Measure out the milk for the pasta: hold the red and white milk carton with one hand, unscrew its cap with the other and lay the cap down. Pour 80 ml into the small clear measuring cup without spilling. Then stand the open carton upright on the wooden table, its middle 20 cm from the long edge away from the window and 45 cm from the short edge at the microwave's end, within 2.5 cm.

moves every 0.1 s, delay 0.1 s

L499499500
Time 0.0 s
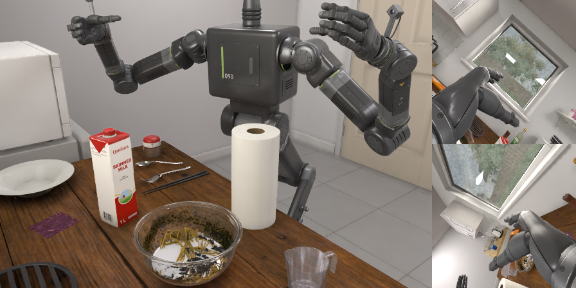C522 R420514518571483432431502428096t515488623i521606624m504606625r487607622l472604602e407576626 L553513452403483514506540591096t515512623i521394624m504394625r487393622l472396602e622595508

R500500500502501501500 L494502499501499500500
R500501501505503503500 L485507497502497499500
R501501502508505505500 L473513495503495499500
R502502503511506507500 L463518493504493498500
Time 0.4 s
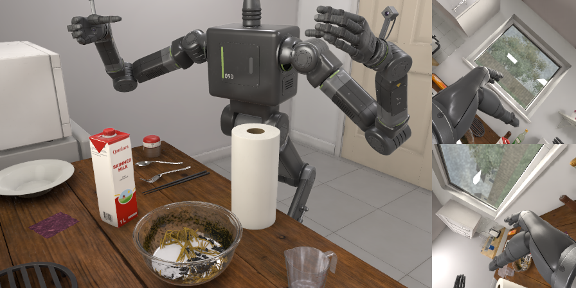C522 R420515518569489428428504430096t515488623i521606624m504606625r487607622l472604602e406573627 L547515451402483510503538592096t515512623i521394624m504394625r487393622l472396602e624594509

R502504503513507508500 L457521493504492498500e501495495
R501504503513508508500 L456523493504491498500e479512488
R501504503513508508500 L456523493505491498500e456530484
R502504502514508509500 L454523493505490498500e440536485
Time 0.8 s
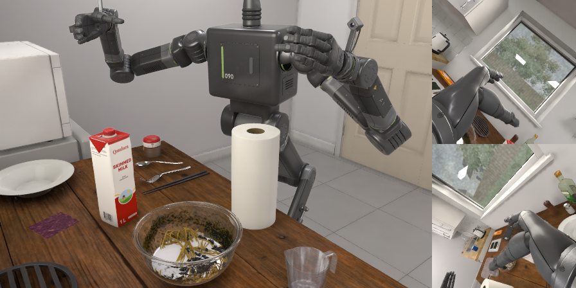C522 R421518519561509422421507439096t515488623i521606624m504606625r487607622l472604602e404565629 L530525448401485499494533594096t515512623i521394624m504394625r487393622l472396602e617598505

R502503502515508509500 L452523494506489497500
R503503502515509509500 L451524496506488497500
R503504503515509509500 L451525498506488497500
R504504503514508509500 L452525502506488497500
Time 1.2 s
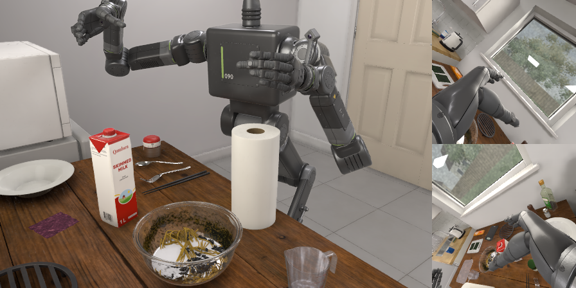C522 R421520519549532419413509451096t515488623i521606624m504606625r487607622l472604602e402557625 L511534446402489483481525595096t515512623i521394624m504394625r487393622l472396602e589611504

R504504502515508509500 L452525505506488496500
R504503502515508509500 L452526510507487496500e438515523
R504503501515509510500 L453526513507486496500e453508519
R504504501515509510500 L456527516507486497500e466504515
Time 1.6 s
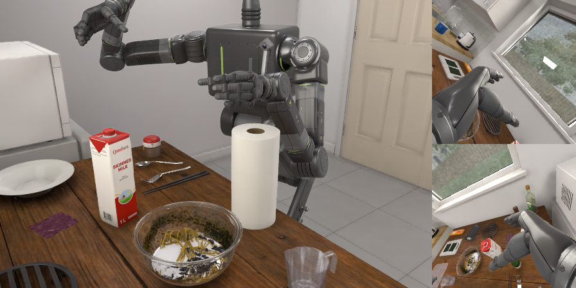C522 R421523520535554423407506463096t515488623i521606624m504606625r487607622l472604602e400550617 L491545449406497466466518592096t515512623i521394624m504394625r487393622l472396602e565618512

R505504501515509509500 L459527518507486497500e471501510
R505504501515508509500 L460530521508486497500e474499507
R506504501515508509500e502475479 L462531522508486496500e476496502
R505504501515508510500e503470483 L463533523508486496500e476493497
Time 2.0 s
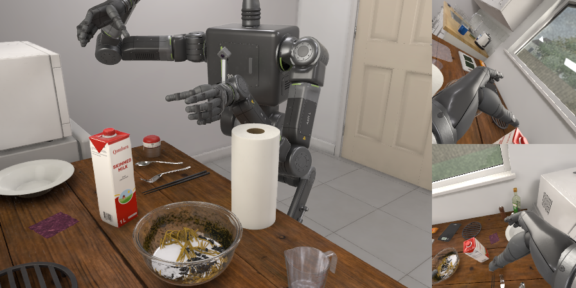C522 R422526521519572433403501475096t515488623i521606624m504606625r487607622l472604602e400541607 L475557456414505449449510586096t515512623i521394624m504394625r487393622l472396602e554618515

R505504500515509510500e504468485 L464534523508486496500e475490493
R505504500515509509500e506469484 L466536522507486497500e472489495
R506504500515509509500e508468485 L466537521508486497500e469487498
R506505500515508509500e510464490 L467538520508486497500e466484498
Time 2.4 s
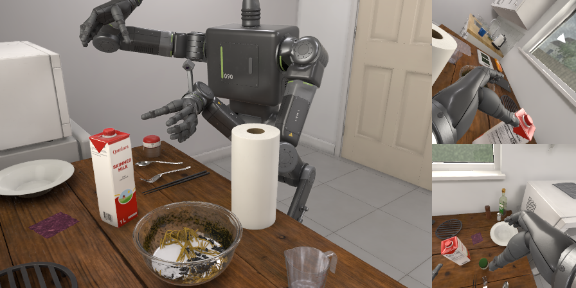C522 R423528522501585448401493486096t515488623i521606624m504606625r487607622l472604602e402529601 L461572464427514434434504575096t515512623i521394624m504394625r487393622l472396602e543613514

R506505500515508509500e513456494 L468536520508486497500e465480496
R505505500514508509500e516453497 L473531517507488497500e468480496
R505504500514508509500e519454496 L479524513506491497500e473482497
R505504500512507508500e519462494 L486517508504494498500e481487499
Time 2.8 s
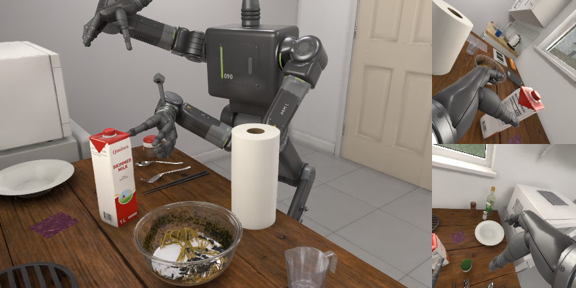C522 R424531523486593466402483495096t515488623i521606624m504606625r487607622l472604602e408511599 L450586471439523424422501562096t515512623i521394624m504394625r487393622l472396602e530606513

R504503500510506506500e516471494 L492511505503497499500e488492500
R503502500507504504500e512480495
R502501501504503503500 L500500501501500500500
hold
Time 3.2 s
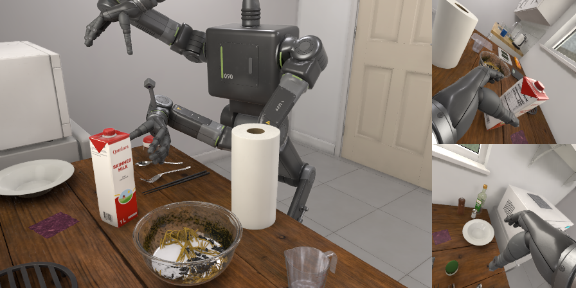C522 R424532523478595478403477499096t515488623i521606624m504606625r487607622l472604602e413502596 L448589472442526423420500560096t515512623i521394624m504394625r487393622l472396602e527603513

R502500501501500500500
R502499500
hold
hold
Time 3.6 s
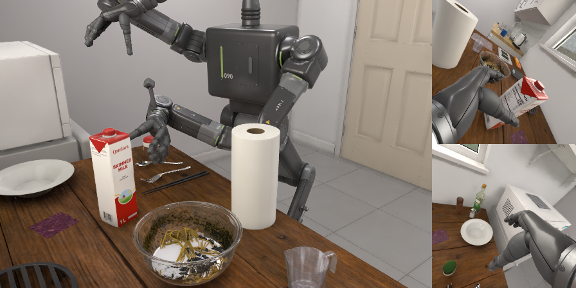C522 R424533523478595479403477499096t515488623i521606624m504606625r487607622l472604602e413502596 L448589472442526423420500560096t515512623i521394624m504394625r487393622l472396602e527603513

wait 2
R503498500 L502498500
L503498500
R503498500
hold
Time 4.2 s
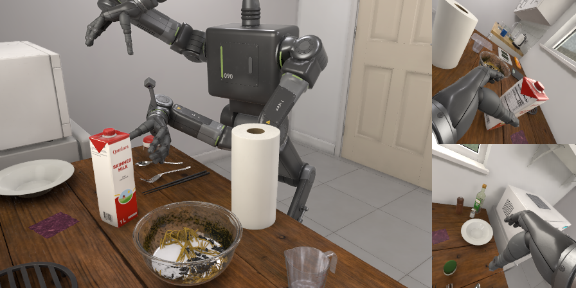C522 R424532523478595479403477499096t515488623i521606624m504606625r487607622l472604602e414502596 L448588472442526423420500560096t515512623i521394624m504394625r487393622l472396602e527604513

L501499500
hold
L497502497500499500500t500496501i500505501m500505500r500505500l500503502e497497497
L491508491e493492493
L485513484500498500500i500505501m500505500r500505500l500503502e490486489
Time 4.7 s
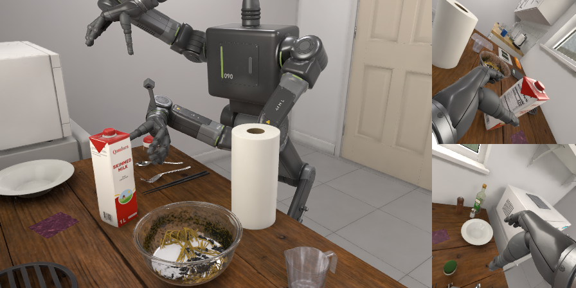C522 R424532523478595479403477499096t515488623i521606624m504606625r487607622l472604602e414502596 L447590471443526422419500559096t515509624i521399625m504397625r488397622l472398604e526602512

Re502496502 L482515479t500497501i500501500m500501500r500504500l500504502e488480487
L482515477t500489502i500505501m500502500e488479487
L484514477t500497500i500502500m500502500l500501500e489480489
L488511481t500492501i500504501m500503500l501500500e490484492
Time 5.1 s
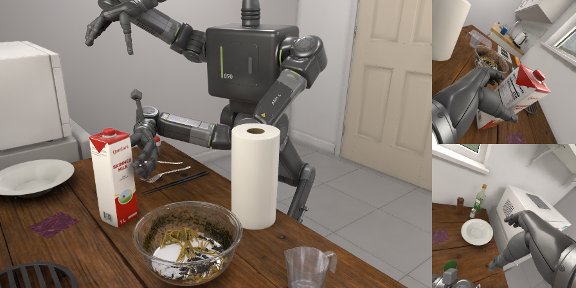C522 R424532523478595478403477499096t515488623i521606624m504606625r487607622l472604602e414501596 L439596462444525421419500558085t515501626i521403626m504400625r488401622l472402605e521595507

L492507486t500483501i500510501m500506500e492488495
L496504492t500503499i500499499m500501500e495493497
Li500496499l500501500
Lt500513498
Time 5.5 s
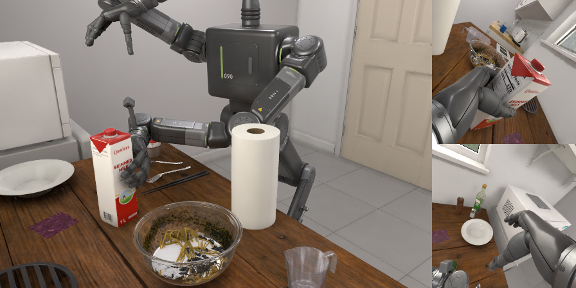C522 R424532523478595478403477499096t515488623i521606624m504606625r487607622l472604602e414501596 L437599458444526421419500558081t515500625i521404626m504403625r488401622l473402605e519591505

L501498500500500500500t500506499
Lt500501500
hold
hold
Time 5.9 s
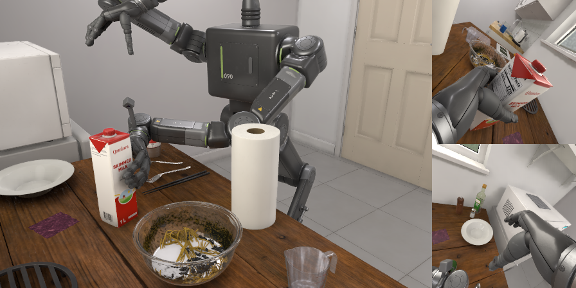C522 R424532523478595478403477499096t515488623i521606624m504606625r487607622l472604602e414501596 L436599458444526421419500558088t515505624i521402625m504402625r488401622l473402605e519591506

hold
hold
L501498501
hold
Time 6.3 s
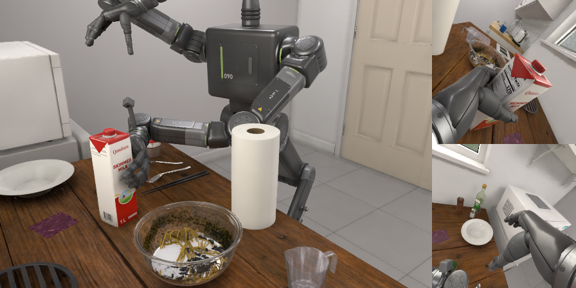C522 R424532523478595478403477499096t515488623i521606624m504606625r487607622l472604602e414501596 L436599458444526421419500558088t515505624i521402625m504402625r488401622l473402605e519591506

hold
hold
L501499500t500498500i500502500m500503500r500503500l500514504
L500499499t500495500i500505500m500505500r500505500l500516504e498495497
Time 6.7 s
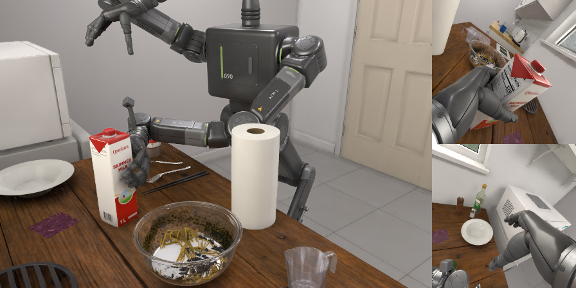C522 R424532523478595479403477499096t515488623i521606624m504606625r487607622l472604602e414501596 L436599458444526421419500558087t515504625i521402626m504403625r488402622l472405606e519591506

Lm500505500r500505500
Lt500496500i500504500m500505500r500505500l500503501
Lt500496500i500504500m500505500r500505500
L501499500t500496500i500504500m500505500r500505500
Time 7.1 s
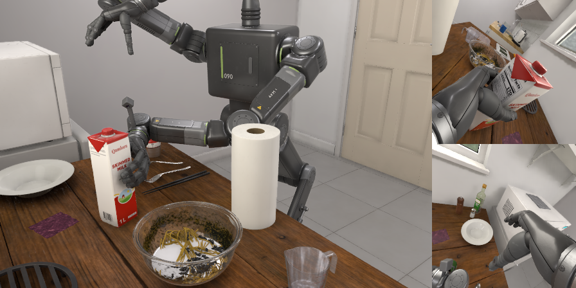C522 R425532523478595479403477499096t515488623i521606624m504606625r487607622l472604602e414501596 L436598458444526421419500558075t515499625i521408626m504409625r488408622l472415609e519590505

Lt500496500i500504500m500505500r500505500
Lt500496500i500504500m500505500r500505500
Rm500497500 Lt500496500i500504500m500505500r500505500l500501500
Ri498500500m500480498r500487501l500497502 Lt500501500i500504500m499500500r500505500
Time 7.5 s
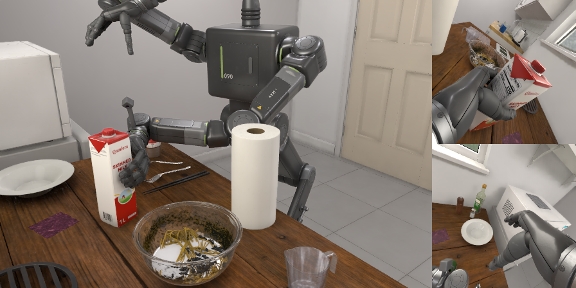C522 R424532523478595479403477499096t515488623i521606624m504606625r487607622l472604602e414501596 L436599458444526421419500558067t515495625i521413625m504414625r488414622l472415609e519590505

Ri496500500m500453483r500460494l502476507 Li500505500m500499500r500499500
Ri495500500m502444459r502439468l506444494 Lt500497500i500501500m500501500r499500500
Rm502460454r503449451l507439465 Lt500493500r499500500l500501500
Ri498500500m502484467r502475453l504462454 Lm500502500r500501500
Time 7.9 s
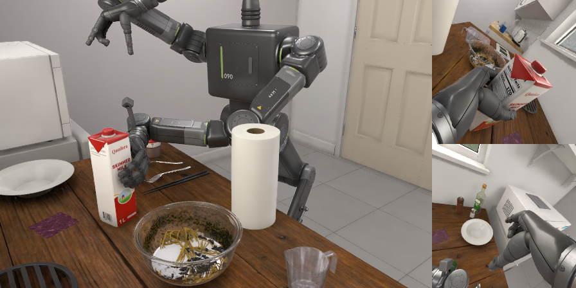C522 R424532523478595479403477499073t515488623i516605624m506546588r489545593l477549596e414501596 L436598458444526421419500558067t515496624i521414625m504414625r487414622l472415609e519590505

Rr501495474l501490464 Li500501500
Rl500500488 Lt500495500
Rr500500497l501500498
Rm500500499l501500498 Lt500486500i500507500m500504500r500502500l500502500
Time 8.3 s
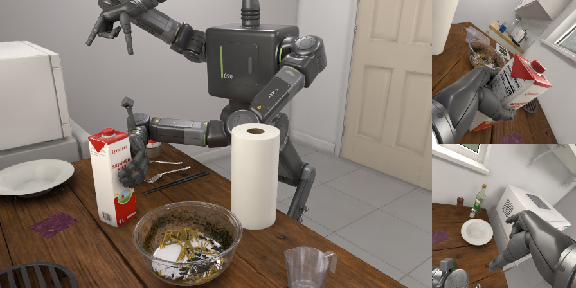C522 R424532523478595479403477499072t515488623i516605624m506543575r490540567l478538563e414501596 L436598458444526421419500558066t515495624i521414625m504414625r487414622l472416609e518590505

Rl501500498 Lt501472497i500513499m500508499r500504500
Lt502463494i500518498m500510498r500505500l500503500
Rl500501499
Lt501463493i500519498m500512498r500505500l501504501
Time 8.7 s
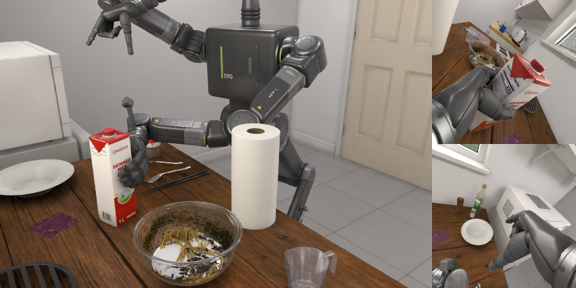C522 R424532523478595478403477499072t515488623i516605624m506543574r490540566l479538561e414501596 L436598458444526421419500558062t516492624i521416625m504415625r487416622l472417609e519590505

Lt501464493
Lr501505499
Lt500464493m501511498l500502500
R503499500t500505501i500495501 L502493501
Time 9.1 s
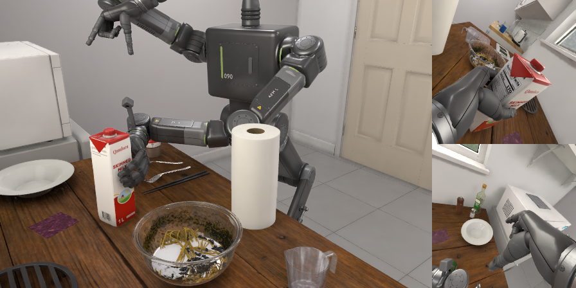C522 R424532523478595478403477499072t515488623i516605624m506543574r490540566l479539560e414501596 L436599458444526421419500558062t517492625i521416625m504416625r488416621l472418609e519590505

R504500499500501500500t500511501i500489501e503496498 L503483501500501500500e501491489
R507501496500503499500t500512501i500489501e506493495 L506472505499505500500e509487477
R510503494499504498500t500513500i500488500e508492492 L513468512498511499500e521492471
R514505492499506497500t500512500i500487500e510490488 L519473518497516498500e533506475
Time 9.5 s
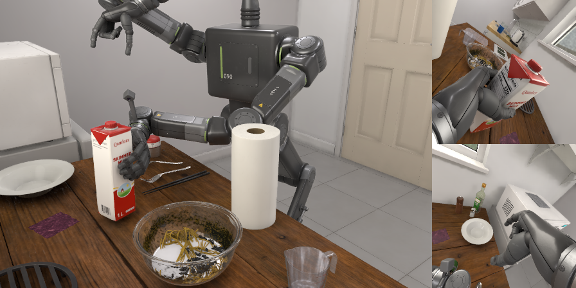C522 R426533522479595479402478502052t515501624i516592625m506543574r490540566l479539560e416499594 L438591460439526425423502564062t514492624i521416625m504416625r488416621l472417609e522587497

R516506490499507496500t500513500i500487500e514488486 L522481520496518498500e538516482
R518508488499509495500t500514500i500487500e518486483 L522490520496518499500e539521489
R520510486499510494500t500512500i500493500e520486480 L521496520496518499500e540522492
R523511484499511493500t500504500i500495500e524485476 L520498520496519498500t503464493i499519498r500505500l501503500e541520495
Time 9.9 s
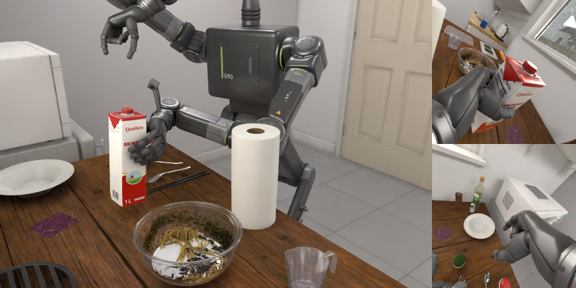C522 R433537517482596480402485514028t515517624i516577625m506543574r490540566l479539560e423494588 L445586468423525441441507580061t514492624i521416625m504416625r488416621l472417609e538594492

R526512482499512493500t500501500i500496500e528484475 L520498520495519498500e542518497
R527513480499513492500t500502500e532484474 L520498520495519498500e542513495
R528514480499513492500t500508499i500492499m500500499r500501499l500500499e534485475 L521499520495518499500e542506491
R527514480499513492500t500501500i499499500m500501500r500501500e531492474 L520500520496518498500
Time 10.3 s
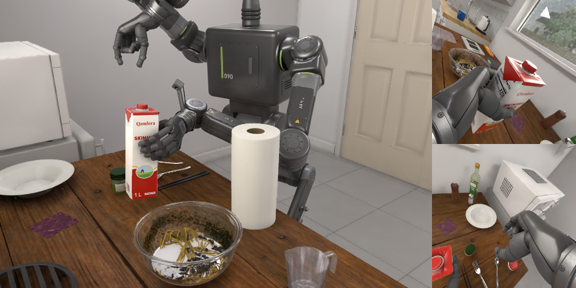C522 R443543509489598481405496531022t515521624i516572625m506543574r490540566l478539560e435488578 L453586477411524461464514592061t515492624i520416625m504416625r487417621l472418609e555600489

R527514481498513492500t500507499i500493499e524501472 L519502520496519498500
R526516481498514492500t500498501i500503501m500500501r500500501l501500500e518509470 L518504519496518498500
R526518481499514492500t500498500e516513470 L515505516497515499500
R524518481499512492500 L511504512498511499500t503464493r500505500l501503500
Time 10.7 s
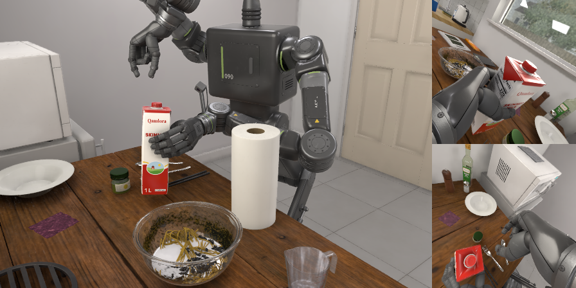C522 R454549501496598481413506548021t515522624i516571626m506544574r490540566l479539559e443490566 L459588484405525482486519597061t515492624i520416625m504416625r487417621l472418609e570597485

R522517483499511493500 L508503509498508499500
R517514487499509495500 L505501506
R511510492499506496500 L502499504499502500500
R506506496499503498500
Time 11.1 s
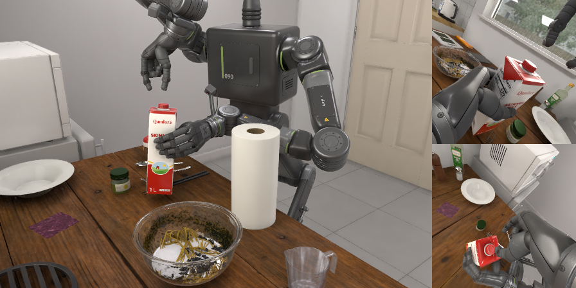C522 R461555494501598480420513559023t515520624i516573626m506543574r490540566l479539559e447495558 L462589487404525488494521598061t516492625i520416625m504416625r487417621l472419609e575596484

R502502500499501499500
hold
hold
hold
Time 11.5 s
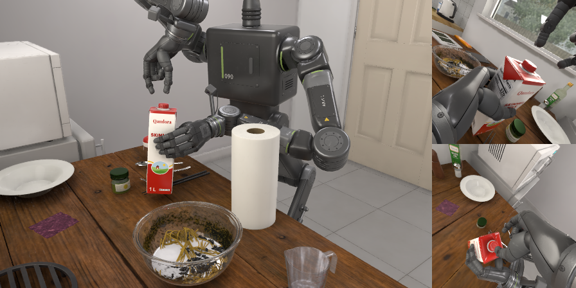C522 R461556494501598479421514559023t515520624i516573626m506543574r490540566l479539559e448495558 L462589487404525489494521598061t516492625i520416625m504416625r487417621l472419609e575596484

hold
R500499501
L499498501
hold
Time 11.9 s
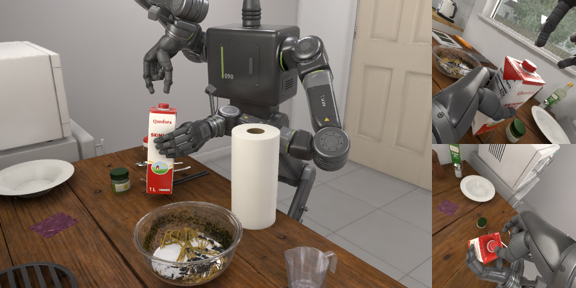C522 R462556494501598479421514559023t515520624i516573626m506543574r490540566l479539559e448495557 L462589487404525489494521598061t516492625i520416625m504416625r487417621l472419609e575596484

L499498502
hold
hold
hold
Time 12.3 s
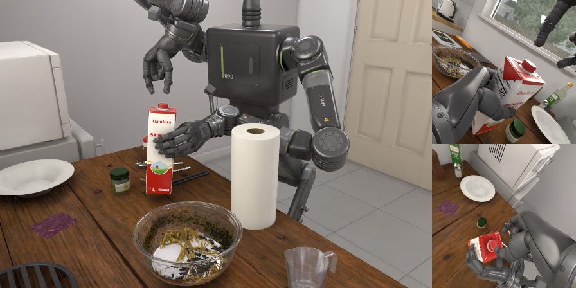C522 R462556494501598479421514559023t515520624i516573626m506543574r490540566l479539559e448495557 L461589487404525489494521598061t516492625i520416625m504416625r487417621l472419609e575596484

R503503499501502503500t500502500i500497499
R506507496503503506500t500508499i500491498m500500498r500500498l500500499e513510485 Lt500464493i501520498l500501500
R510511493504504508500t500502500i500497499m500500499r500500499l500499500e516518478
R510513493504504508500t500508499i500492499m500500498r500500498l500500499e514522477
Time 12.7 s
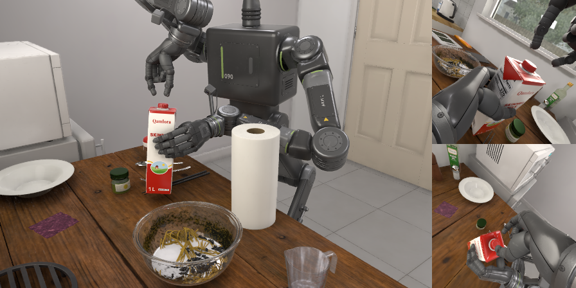C522 R463559492495598483422507562015t515525624i516567624m506543573r490540565l479539559e451499553 L461589487404525489494521598061t515492625i521416625m504416625r487417621l472419609e575596484

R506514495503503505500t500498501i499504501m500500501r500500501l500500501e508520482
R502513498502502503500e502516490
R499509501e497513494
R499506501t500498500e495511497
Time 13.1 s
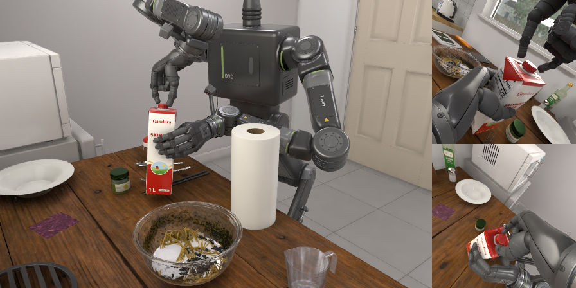C522 R465564490489598487424500565018t515524625i515570625m506543574r490540566l478539560e453506547 L461590487404525489494521598061t515492624i521416625m504416625r487417622l472418609e574596484

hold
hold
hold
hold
